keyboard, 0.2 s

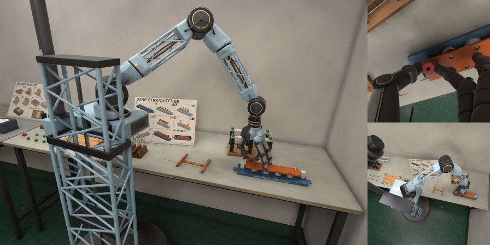R 354 576 1010, 0 100 -1, 75 -1 -66, 22, tips 0 -24 176, 30 95 176, 0 21 177, -30 94 177. Base. Camera 653, 1 36 93, 100 -2 0

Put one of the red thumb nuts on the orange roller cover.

> f1 x14 middle 0 0 1
